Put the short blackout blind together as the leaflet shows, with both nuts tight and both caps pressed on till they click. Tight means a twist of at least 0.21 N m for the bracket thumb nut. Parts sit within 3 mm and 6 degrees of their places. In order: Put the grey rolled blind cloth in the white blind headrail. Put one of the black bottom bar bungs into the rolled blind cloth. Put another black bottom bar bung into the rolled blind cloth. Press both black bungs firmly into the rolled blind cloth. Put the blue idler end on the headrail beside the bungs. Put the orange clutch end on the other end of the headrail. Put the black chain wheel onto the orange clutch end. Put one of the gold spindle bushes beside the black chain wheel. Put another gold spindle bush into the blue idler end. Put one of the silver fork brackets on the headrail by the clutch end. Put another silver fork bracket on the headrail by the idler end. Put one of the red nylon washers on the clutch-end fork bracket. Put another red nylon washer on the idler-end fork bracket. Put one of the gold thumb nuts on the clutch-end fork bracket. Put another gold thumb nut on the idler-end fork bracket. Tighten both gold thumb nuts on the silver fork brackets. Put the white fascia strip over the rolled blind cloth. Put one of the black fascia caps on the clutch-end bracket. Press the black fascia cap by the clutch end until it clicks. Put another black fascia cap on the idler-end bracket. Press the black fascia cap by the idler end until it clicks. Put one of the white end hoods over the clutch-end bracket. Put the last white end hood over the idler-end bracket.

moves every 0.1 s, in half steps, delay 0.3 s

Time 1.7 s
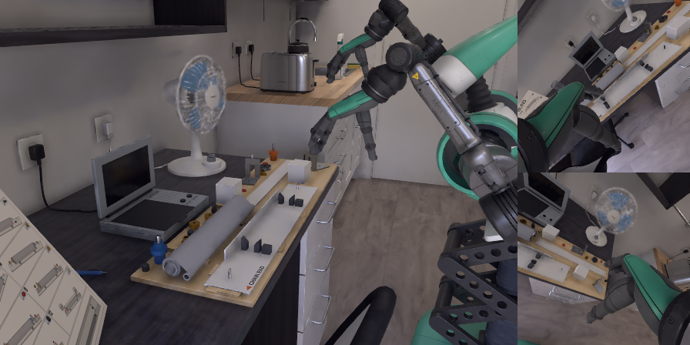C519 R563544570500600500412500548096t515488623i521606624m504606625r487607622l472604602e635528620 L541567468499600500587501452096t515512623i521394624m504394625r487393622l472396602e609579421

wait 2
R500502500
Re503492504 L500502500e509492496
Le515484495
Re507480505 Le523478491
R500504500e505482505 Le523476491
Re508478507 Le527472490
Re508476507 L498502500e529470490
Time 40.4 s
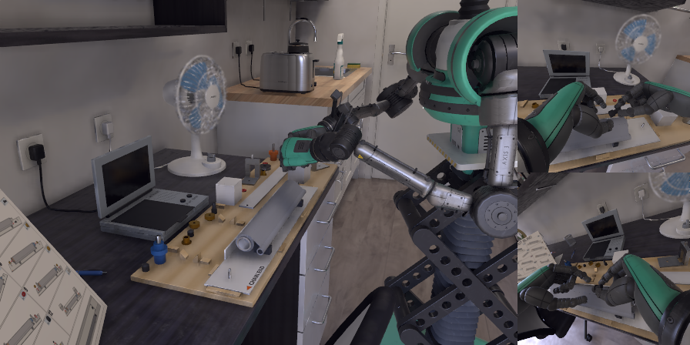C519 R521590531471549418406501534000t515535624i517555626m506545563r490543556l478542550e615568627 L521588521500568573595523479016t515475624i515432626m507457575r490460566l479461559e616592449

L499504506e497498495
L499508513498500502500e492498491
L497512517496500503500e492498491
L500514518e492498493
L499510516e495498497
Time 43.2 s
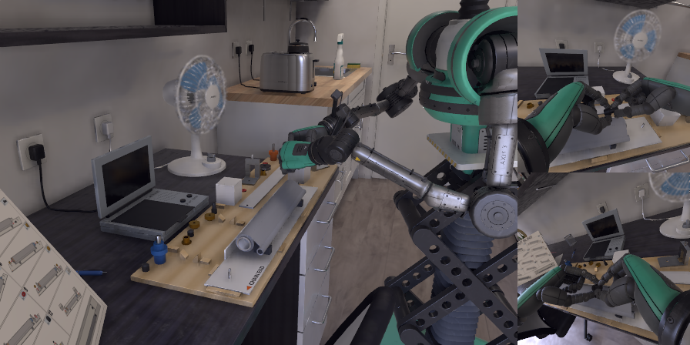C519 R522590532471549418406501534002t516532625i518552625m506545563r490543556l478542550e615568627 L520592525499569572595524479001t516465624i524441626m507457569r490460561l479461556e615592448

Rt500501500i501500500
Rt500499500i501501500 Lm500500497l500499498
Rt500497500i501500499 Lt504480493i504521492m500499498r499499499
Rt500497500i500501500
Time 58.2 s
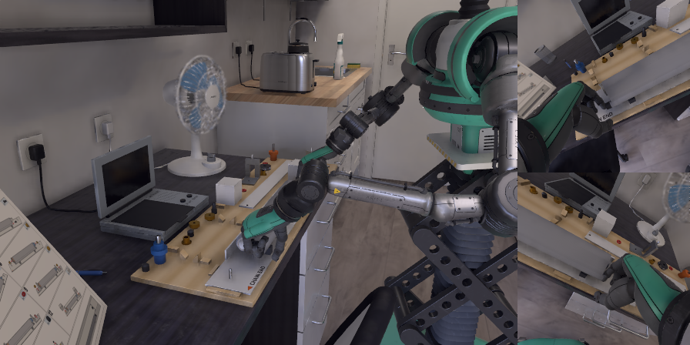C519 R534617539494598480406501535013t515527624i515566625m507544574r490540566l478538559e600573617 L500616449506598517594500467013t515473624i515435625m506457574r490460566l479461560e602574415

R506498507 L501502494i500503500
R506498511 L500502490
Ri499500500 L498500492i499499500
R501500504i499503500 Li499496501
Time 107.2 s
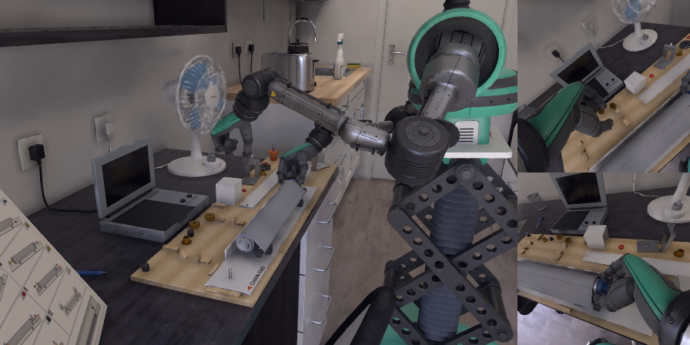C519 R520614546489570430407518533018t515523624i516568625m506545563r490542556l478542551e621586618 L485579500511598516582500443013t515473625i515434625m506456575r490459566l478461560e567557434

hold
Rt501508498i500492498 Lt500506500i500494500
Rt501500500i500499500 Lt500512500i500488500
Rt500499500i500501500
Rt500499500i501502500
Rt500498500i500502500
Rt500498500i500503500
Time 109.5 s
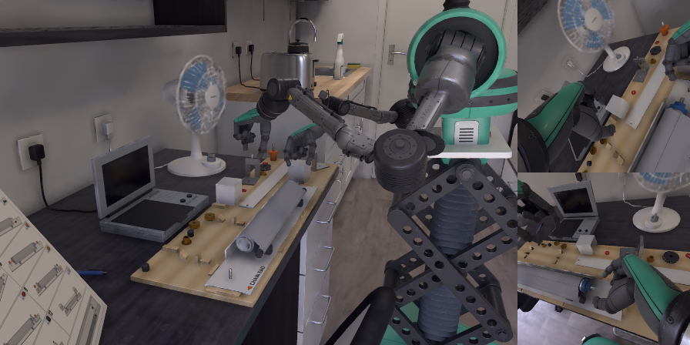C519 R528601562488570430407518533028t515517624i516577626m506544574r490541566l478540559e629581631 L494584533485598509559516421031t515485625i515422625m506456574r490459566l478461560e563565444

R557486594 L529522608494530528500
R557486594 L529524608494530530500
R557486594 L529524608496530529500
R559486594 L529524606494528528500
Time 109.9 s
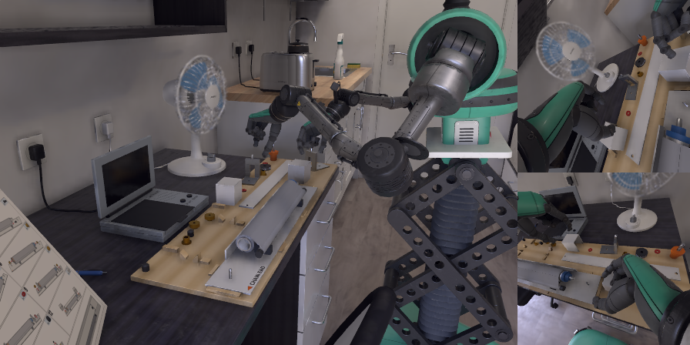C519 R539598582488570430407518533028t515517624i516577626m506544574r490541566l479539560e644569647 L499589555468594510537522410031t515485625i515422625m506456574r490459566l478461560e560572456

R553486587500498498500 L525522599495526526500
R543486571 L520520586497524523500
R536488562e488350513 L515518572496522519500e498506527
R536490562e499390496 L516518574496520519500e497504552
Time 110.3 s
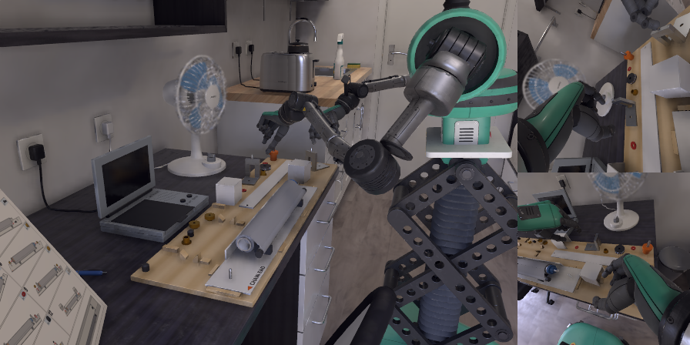C519 R551595602488570430408518534028t515517624i516577626m506544574r490541566l479539560e658544659 L505593578451586514513523403031t515485625i515422625m506456574r490459566l478461560e557576471

R537490568 L518522586495522524500
R536490562500502500500 L521524598495526526500
R526492546 L521524602496528528500
R518496525 L520526604496530528500
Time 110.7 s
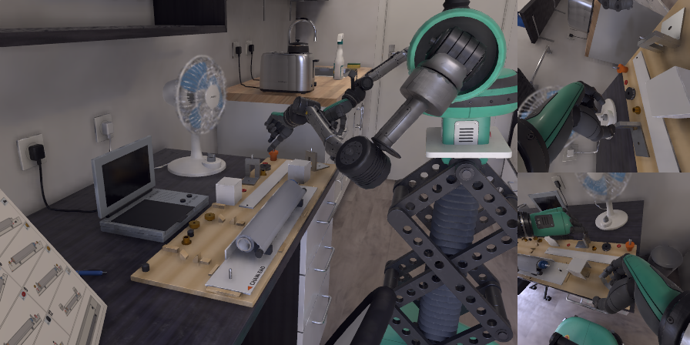C519 R559593615489570430407518533028t515517624i516577626m506544574r490541566l479539560e658513662 L508597595441578520494520402031t515485625i515422625m506456574r490459566l478461560e555577482

R508498509 L516528605494530528500
L511528600493528526500
R500500500 L507526592495526524500
L502522577498522519500e489454572
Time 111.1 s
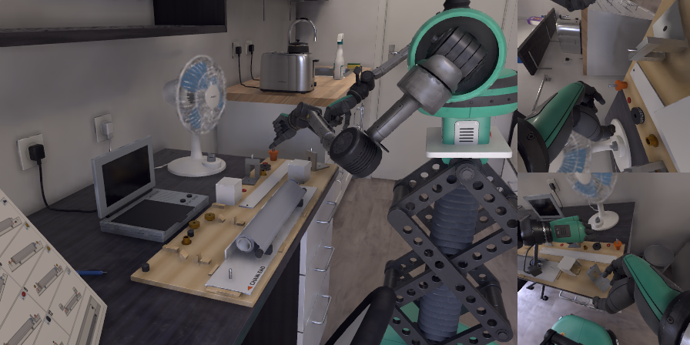C519 R565592625488570430408518534028t515517624i516577626m506544574r490541566l479539560e663508660 L512601617431567529472512405031t515485625i515422625m506456574r490459566l478461560e554576498

L497514554499516515500e485454554
L492508530500508508500e487464533
L494504511
L498500502500502500500
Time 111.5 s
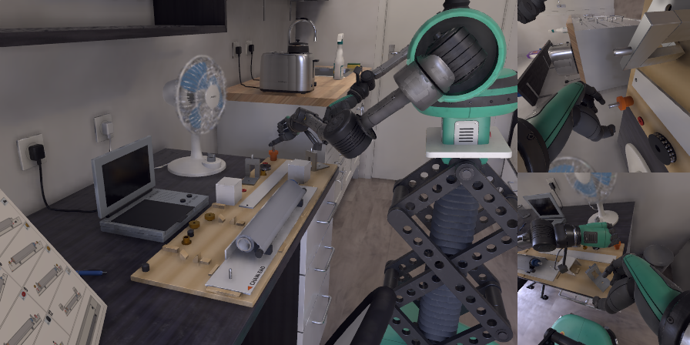C519 R565592626489570430408518533028t515517624i516577626m506544574r490541566l479539560e664507660 L514606636427556539453502411031t515485625i515422625m506456574r490459566l478461560e552568515

hold
L500500498500500500500
hold
hold
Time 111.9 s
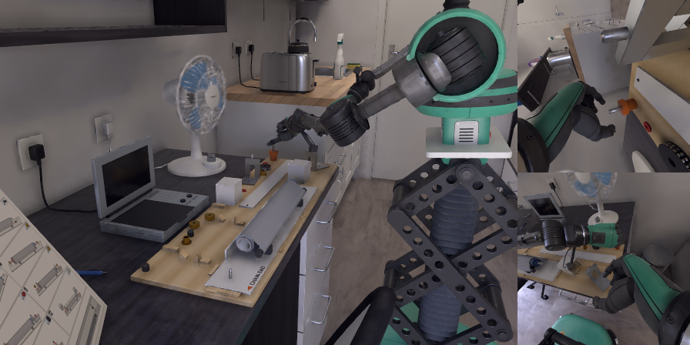C519 R565592626489570430408518533028t515517624i516577626m506544574r490541566l479539560e664508660 L513607641426553542450499413031t515485625i515422625m506456574r490459566l478461560e550563519

hold
L500512502
L498526502502500502500e506498509
L498540502e509500512
L498544500e511502514
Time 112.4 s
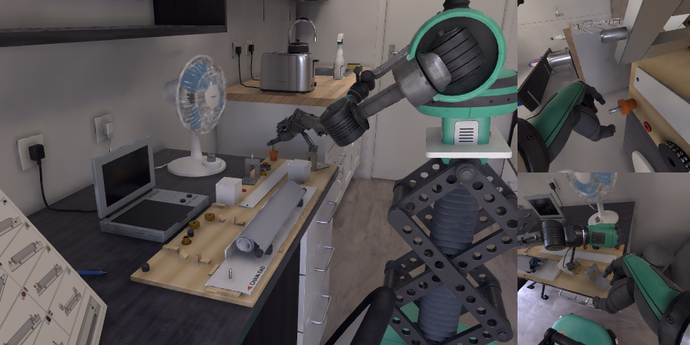C519 R565592626489570430408518533028t515517624i516577626m506544574r490541566l479539560e664508660 L513608641426553542450499413031t515485625i515422625m506456574r490459566l478461560e550563519

L500536500e513506514
L500520500e510504508
L500508500e505502503
Le502502502
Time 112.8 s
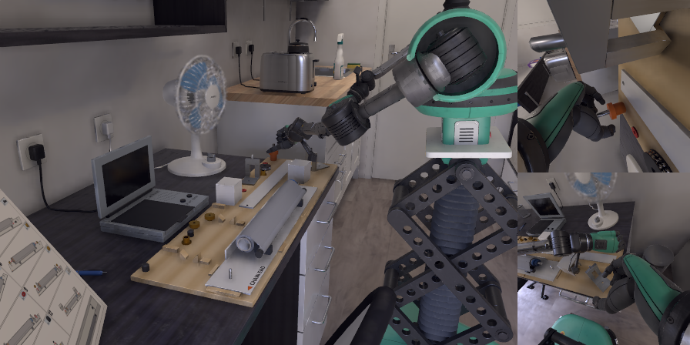C519 R565592626489570430408518533028t515517624i516577626m506544574r490541566l479539560e664508660 L513616641426552543450500414031t515485625i515422625m506456574r490459566l478461560e552563522

L500500500500498500500
hold
hold
Lt500496500i500502500
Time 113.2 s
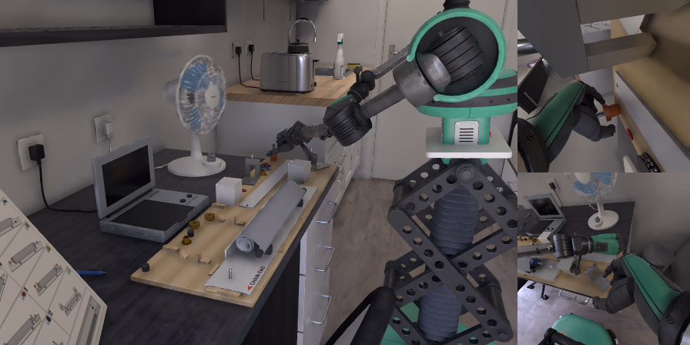C519 R565592626489570430408518533028t515517624i516577626m506544574r490541566l479539560e664508660 L512618641426552543450500413031t515485625i515422625m506456574r490459566l478461560e554564523

Lt500494500i500505500
hold
Lt500495500i500504500
Lt500496500i500504500
Lt500496500i500504500
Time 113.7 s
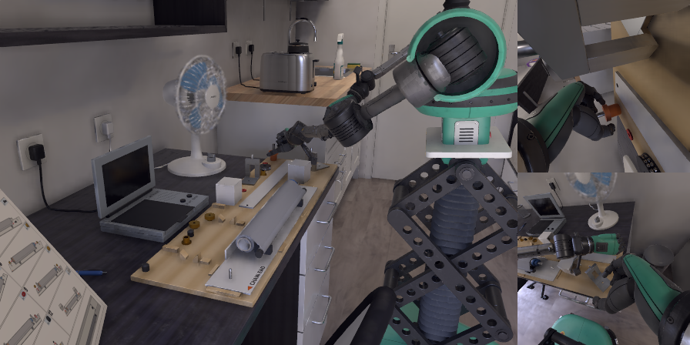C519 R565592626489570430408518533028t515517624i516577626m506544574r490541566l479539560e664508660 L512618641426552542451500413027t515482625i515424625m506456574r490459566l478461560e554565523

Lt500495500i500504500
Lt500497499i500502500
Lt501492498i501507499m500500498r500500499l500500498
Lt501487497i501514497m500500497r500500497l501500497
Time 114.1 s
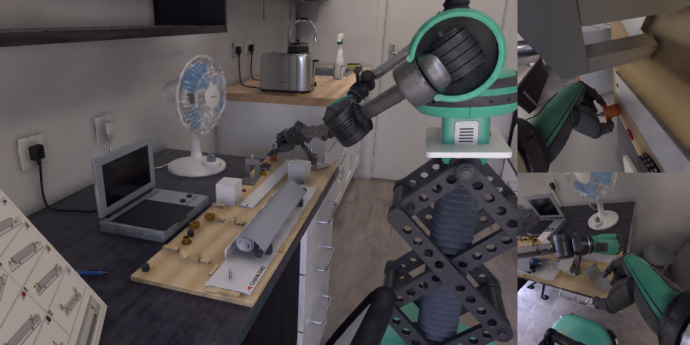C519 R565592626489570430408518533028t515517624i516577626m506544574r490541566l479539560e664508660 L512618641426552542451500413020t515477625i515429625m506456574r490459566l478461560e554565523

L500498500t501485496i502515496m500500497
L500486498t501484496i502516496m500500497r500500497l501499497
L499468496502500498500m500500497r500500497e479488486
L499442486503494493500m500500497l501500498e462480467
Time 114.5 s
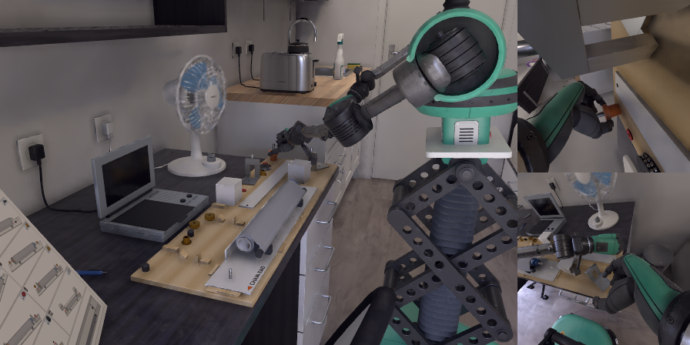C519 R565592626489570430408518533028t515517624i516577626m506544574r490541566l479539560e664508660 L512618641426552542451500413017t515475624i515430625m506456572r490460564l479461558e554565523

L497426468503488487500m500500497r500500497l500500498e454482448
L494422442506482480500e456492427
L487430419507480476500m500500497r500499497l500500498e465502411
L482442404507478474500e475508403
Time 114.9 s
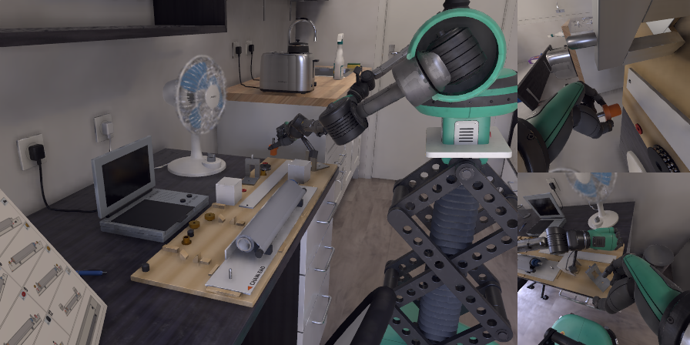C519 R565592626489570430408518533028t515517624i516577626m506544574r490541566l479539560e664508660 L512610639426554541453502412017t515475624i516430625m507456569r490460561l479460555e550563520

L478454396507478474500m500500497r500499498l500499498e486514403
L475464393507478474500e494512403
L473468391507478474500
L473472391507478474500m500499499r499499499l500499499
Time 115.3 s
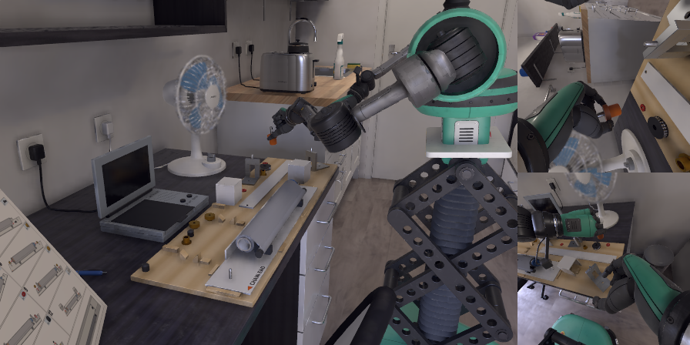C519 R565592626489570430408518533028t515517624i516577626m506544574r490541566l479539560e664508660 L510597622431564534467514407017t515475624i516430625m507456565r490459558l479460553e543562503

L475476391507478474500
L473478389507476474500
L472482387506476472500
L472484387506478472500
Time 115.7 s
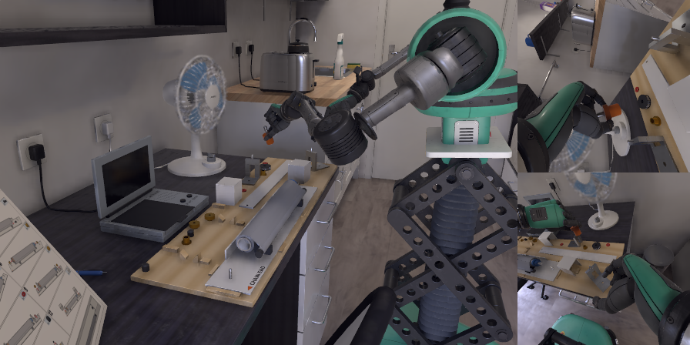C519 R565592626489570430408518533028t515517624i516577626m506544574r490541566l479539560e664508660 L505591600439575528485523404017t515475624i516430625m507456563r490458556l478459551e542563483

L472486387507478474500
L472488387507478474500
L472490387507478474500e525452413
L472490387507478474500
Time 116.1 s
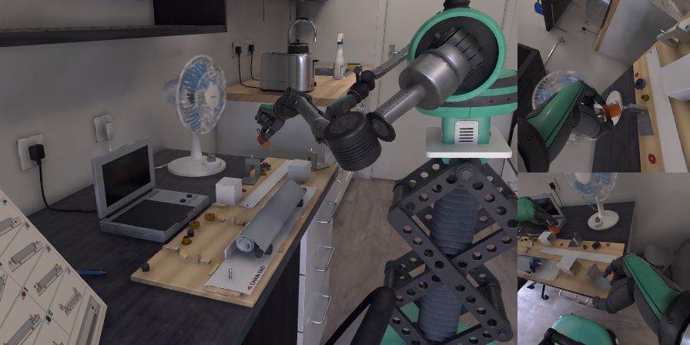C519 R565592626489570430408518533028t515517624i516577626m506544574r490541566l479539560e664508660 L501587577451584523505529404018t515475624i516430625m507455563r490458556l478459551e545560463

L472492387507478474500
L474494387506478472500
L474496387506478472500
L474496387507478474500
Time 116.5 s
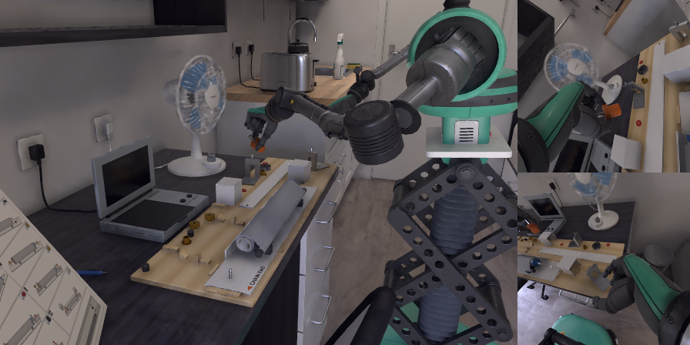C519 R565592626489570430408518533028t515517624i516577626m506544574r490541566l479539560e664508660 L496585553463591521525531408018t515475624i516430625m507455563r490458556l478459551e550551445

L474498387507478474500
L474500387507478474500
L476502388507478474500
L476504388507480474500
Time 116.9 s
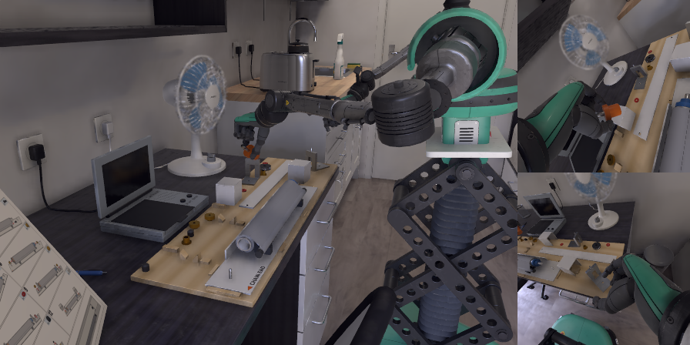C519 R565592626489570430408518533028t515517624i516577626m506544574r490541566l479539560e664508660 L491585530478595521545529416018t515475624i516430625m507455563r490458556l478459551e558539432

L476506388506480472500
L478508388506478472500
L478510388507478474500
L480516388507478474500
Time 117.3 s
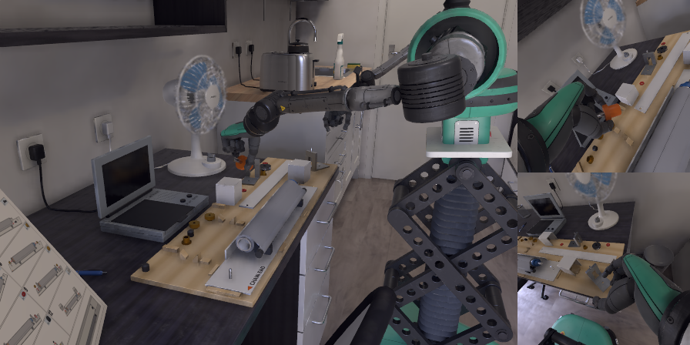C519 R565592626489570430408518533028t515517624i516577626m506544574r490541566l479539560e664508660 L486586507492597523562523425018t515475624i516430625m507455563r490458556l478459551e566528424

L480518388509478474500
L483522389509478474500
L485526389507480474500
L489536392507480474500
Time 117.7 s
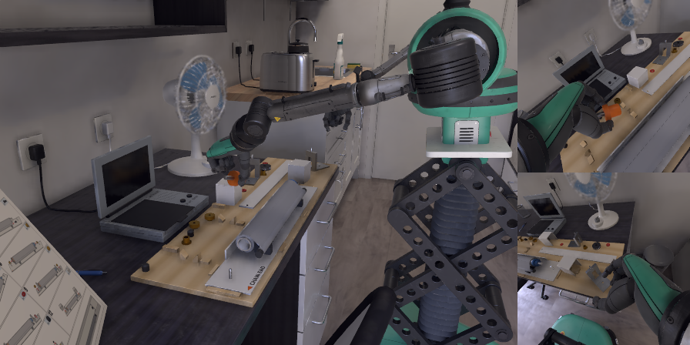C519 R565592626489570430408518533028t515517624i516577626m506544574r490541566l479539560e664508660 L483589483506596528577514437018t515475624i516430625m507455563r490458556l478459551e570522422

L495544397507478474500
L501558408507478474500
L508566423505480474500
L518572451504482479500
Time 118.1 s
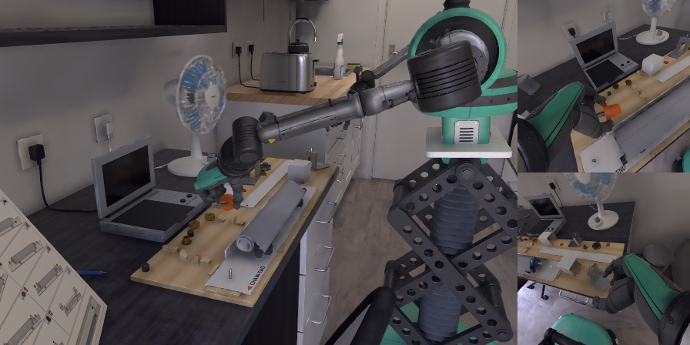C519 R565592626489570430408518533028t515517624i516577626m506544574r490541566l479539560e664508660 L480595461519592536587502450018t515475624i516430625m507455563r490458556l478459551e569523422

L524568479504484481500
L522552497503488485500
L515534505500492492500
L507514505499496496500
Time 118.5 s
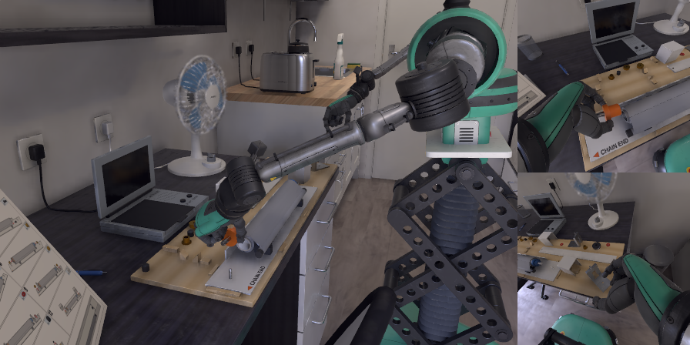C519 R565592626489570430408518533028t515517624i516577626m506544574r490541566l479539560e664508660 L483608447528586543592488462018t515475624i516430625m507455563r490458556l478459551e567531424

hold
hold
L500500500
Lt502484496r500499499
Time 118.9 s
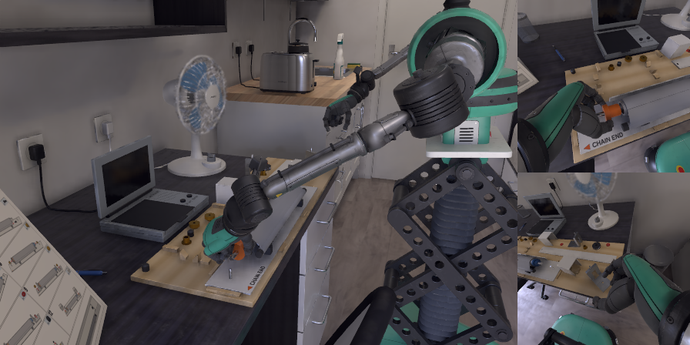C519 R565592626489570430408518533028t515517624i516577626m506544574r490541566l479539560e664507660 L486615448531583545593483467018t515475624i516430625m507455563r490458556l478459551e567533425

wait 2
L502500502
L503502505502498500500
L504502509
L504502511500498500500
L505500515
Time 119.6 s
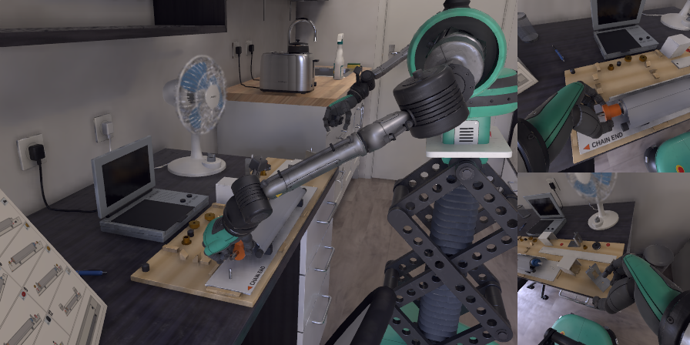C519 R565592626489570430408518533028t515517624i516577626m506544574r490541566l479539560e664508660 L486615448531583545593483467018t515475624i516430625m507455563r490457556l478458551e567533425

L508498519
L508498521
L508500521
L508500519
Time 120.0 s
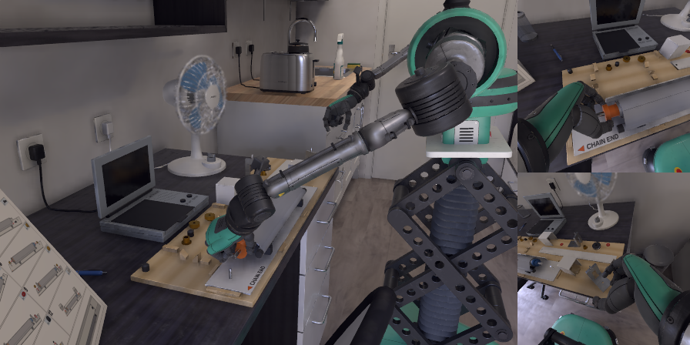C519 R565592626489570430408518533028t515517624i516577626m506544574r490541566l479539560e664508660 L487615451531583546593483468018t515475624i516430625m507455563r490457556l478458551e567532424

L505500513
hold
hold
L500498502
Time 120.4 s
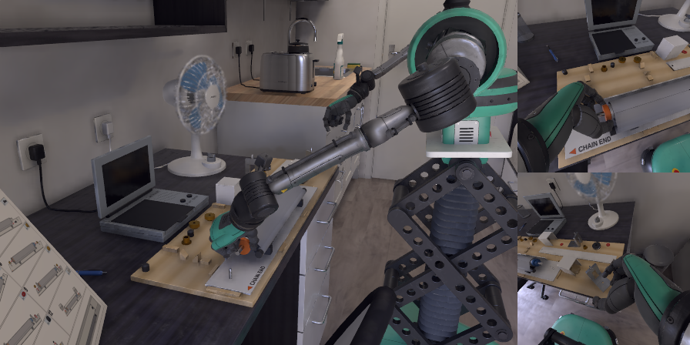C519 R565592626489570430408518533028t515517624i516577626m506544574r490541566l479539560e664508660 L489615455531583546593483468018t515475624i516430625m507455563r490457556l478458551e568530423

hold
hold
hold
hold
hold
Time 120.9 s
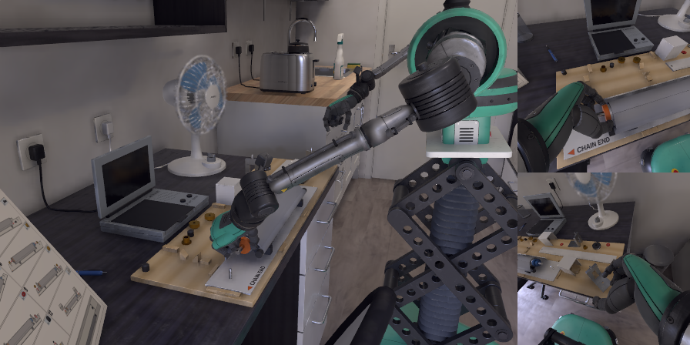C519 R565592626489570430408518533028t515517624i516577626m506544574r490541566l479539560e664508660 L489615455531583546593483468018t515475624i516430625m507455563r490457556l478458551e568530423

Lt502488497i501513497
Lt501495499i500505499
Lt500501500i500499500
hold
Lt500502500i501498500
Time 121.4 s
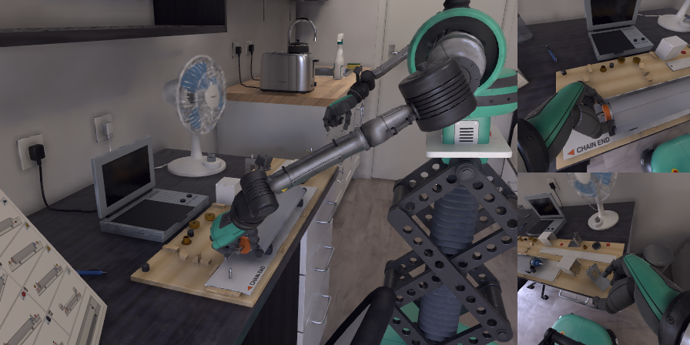C519 R565592626489570430408518533028t515517624i516577626m506544574r490541566l479539560e664508660 L489615456531583546593483468018t515475624i515430625m507455563r490457556l478458551e568530423

Lt500502500i501498500
Lt500506500i500495500m500500501r500501501l500500501
Lm500501505r500502504l500501504
Li499498500m500502507r500503505l501503504
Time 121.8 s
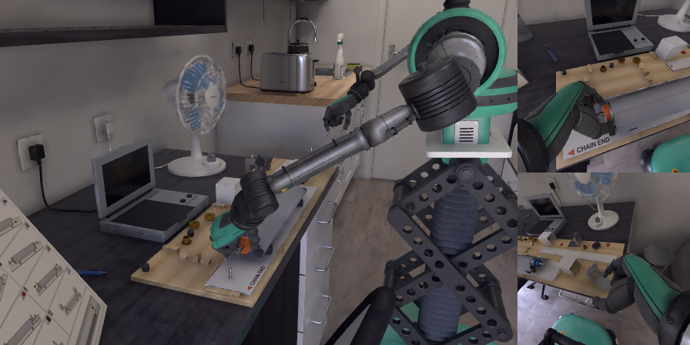C519 R565592626489570430408518533028t515517624i516577626m506544574r490541566l479539560e664508660 L489615456531583546593483468021t515477624i516427625m507455563r490457556l478458551e568530423

Lt500504500m500501507r500501506l500501504
Lm500500506l500500502
L499496494t499504500r500500502l501500502
L497490486r500500502l501500502
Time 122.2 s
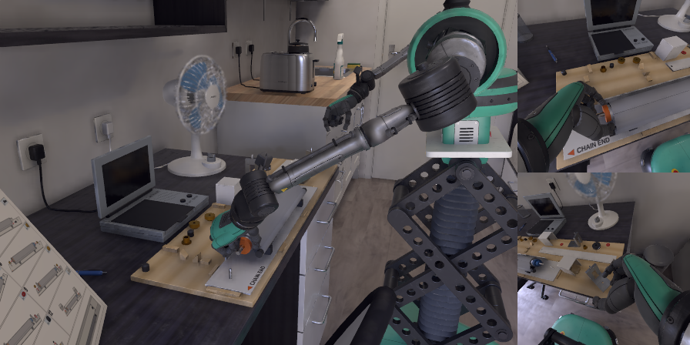C519 R565592626489570430408518533028t515517624i516577626m506544574r490541566l479539560e664508660 L489615456531583546593483468026t516481624i515423625m507457569r490460560l478461554e568530423

L494472481i500499500m500500501r500500502
L491454477t500499500r500500502l500500502
L492448481r500500502
L496456489
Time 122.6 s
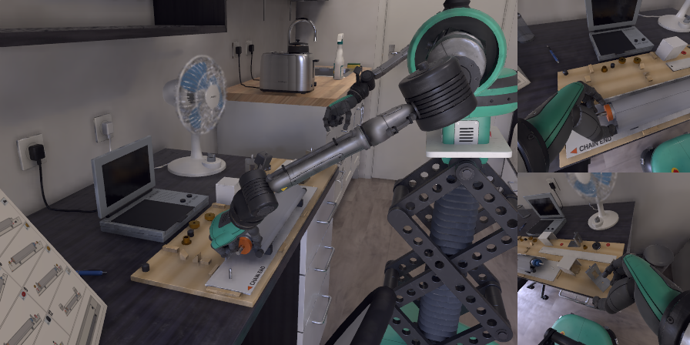C519 R565592626489570430408518533028t515517624i516577626m506544574r490541566l479539560e664508660 L489614454531583546593483468030t515485624i515424625m507457573r490460564l479460557e568530423

L499474496l501500501
L498488498
hold
L500500500
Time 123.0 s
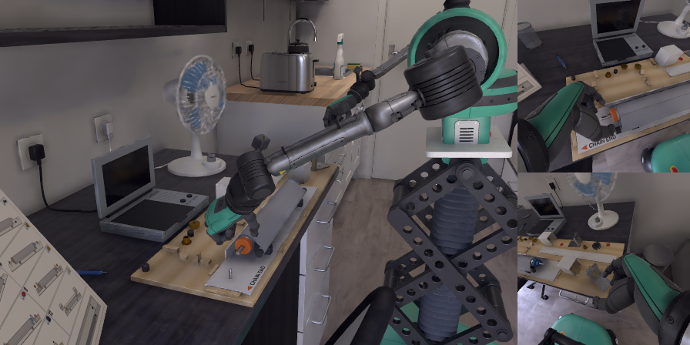C519 R565592626489570430408518533028t515517624i516577626m506544574r490541566l479539560e664508660 L487605451531583546593483468029t515484624i515423625m506457574r490460566l478461559e569526422

L501500504t500502500i500498500
L506496519497504505500t500504500i500496500
L513488542494508511500
L521482571490514519500
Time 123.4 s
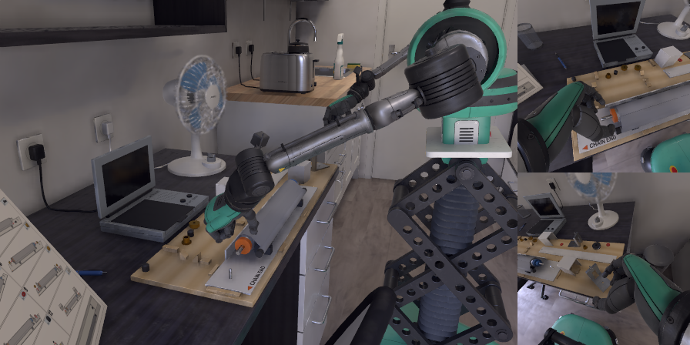C519 R565592626489570430408518533028t515517624i516577626m506544574r490541566l479539560e664508660 L487604451531583546593483468029t515484624i515423625m506457574r490460566l479461559e569525422

L528478596485518526500e519456492
L532476612483522528500e517464494
L531476616483522528500e510474498
L528476615481522528500e504484499
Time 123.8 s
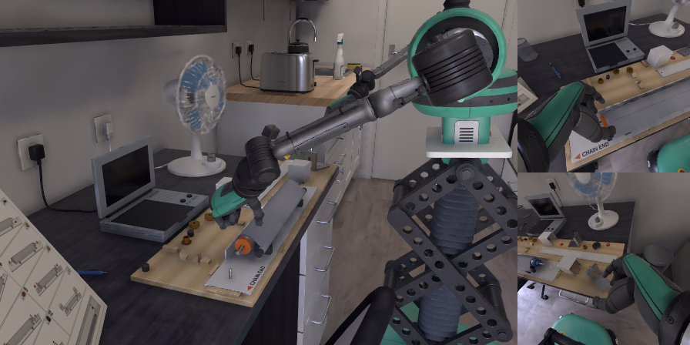C519 R565591626489570430408518533028t515517624i516577626m506544574r490541566l479539560e664508660 L490602461526588539592490462035t515487624i515419625m506457574r490460566l479461559e572520421

L530480614481524528500
L529480617483524528500
L527484617483522528500
L525486617484522530500
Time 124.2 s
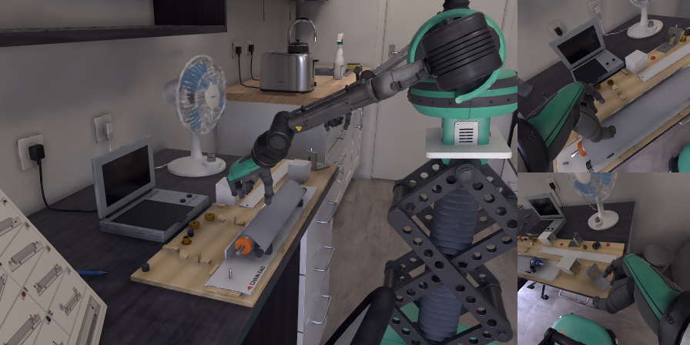C519 R565591626489570430408518533028t515517624i516577626m506544574r490541566l479539560e664507660 L495597484512596524586502448035t515487624i515419625m506457574r490460566l479461559e574514420

L522488616482522530500
L520490614482522530500
L520492616484522530500
L520496616484522530500
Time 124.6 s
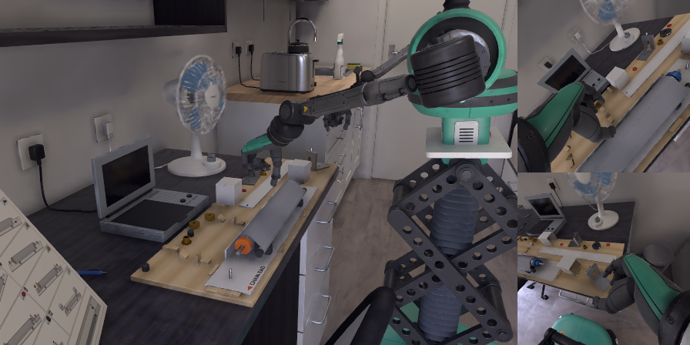C519 R565592626489570430408518533028t515517624i516577626m506544574r490541566l479539560e664508660 L501594508495599512574512433035t515487624i515419625m506457574r490460566l479461559e570521421

L519498619482522530500
L519502619482524530500
L519506619484524530500e459578598
L519512619484524530500
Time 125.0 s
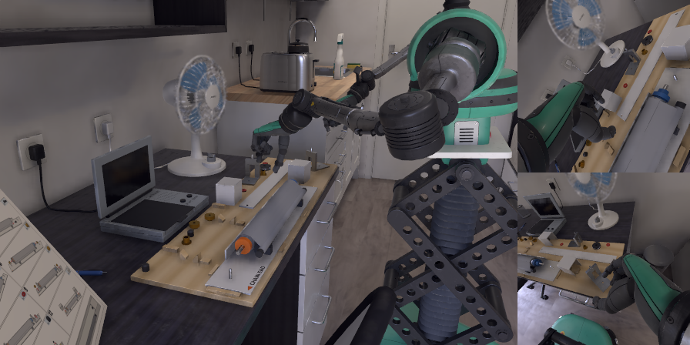C519 R565592626489571430408518533028t515517624i516577626m506544574r490541566l479539560e664507660 L504592532476597502559517421035t515487624i515419625m506457574r490460566l479461559e562544431

L515516618484524530500
L514522616481524528500
L512526614483522528500
L510532614484522530500
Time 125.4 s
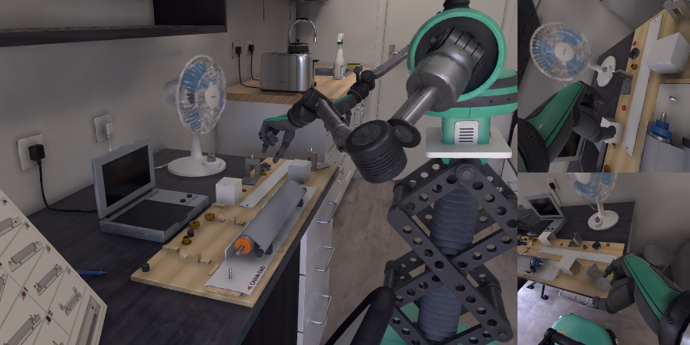C519 R565592626489571430408518533028t515517624i516577626m506544574r490541566l479539560e664507660 L507594557455589496541517411035t515487624i515419625m506457574r490460566l479461559e554562451

L505540611484524530500
L502548608483524528500e493510593
L500554604483524528500
L496560599485524528500
